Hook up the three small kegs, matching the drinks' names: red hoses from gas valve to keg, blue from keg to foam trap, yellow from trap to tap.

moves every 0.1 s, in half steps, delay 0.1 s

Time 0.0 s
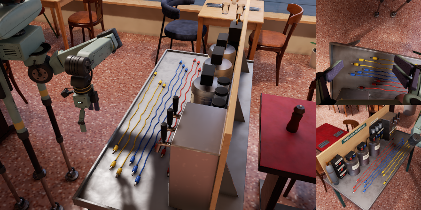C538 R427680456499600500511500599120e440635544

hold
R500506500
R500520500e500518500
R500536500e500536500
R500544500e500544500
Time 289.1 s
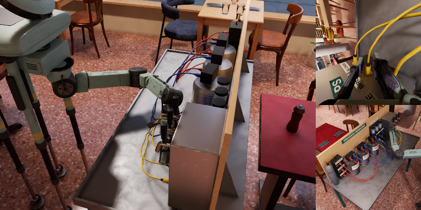C538 R500704430487568428516573566025e469687552

R435462535525500494540
R428458530533500492540e495402507
R429450526541500491540e495380485
R441450522541500491538e494388466
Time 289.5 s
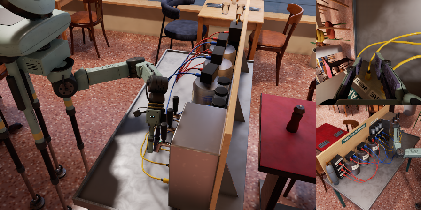C538 R487696436490579440518561577040e468674555

R454458516537502492500e492408463
R469468511528502495500
R483478507518500497500
R492490503508500499500
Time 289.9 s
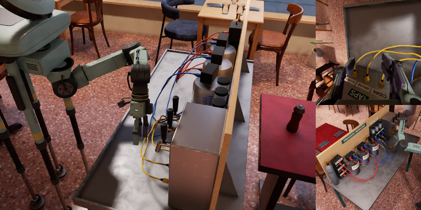C538 R476686440496593465521536591078e466652548

hold
hold
hold
hold
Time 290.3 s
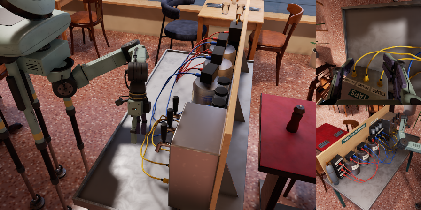C538 R476685440496594466522534592078e466651547

hold
hold
hold
hold
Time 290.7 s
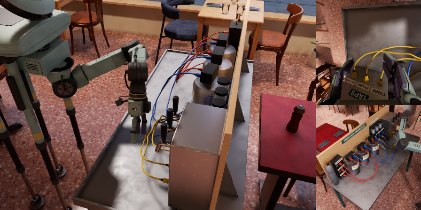C538 R476685440496594466522534592078e466651547

hold
hold
hold
hold
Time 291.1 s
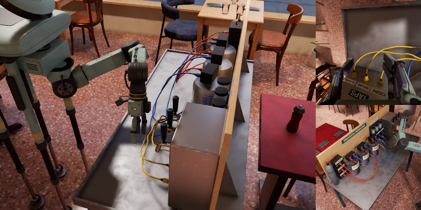C538 R476685440496594466522534592078e466651547

done
